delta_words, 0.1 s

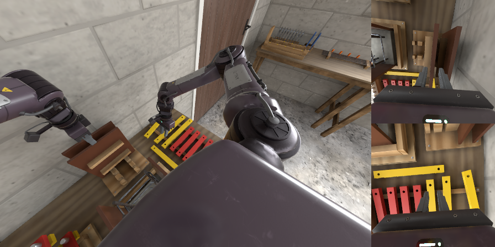R -131 641 402, -16 97 -20, -77 0 64, 21. L -396 453 255, -2 100 2, -77 -3 63, 28. Base. Camera 756, 0 80 60, 100 0 0

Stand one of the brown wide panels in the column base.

R right 0 L down 4 B500500500
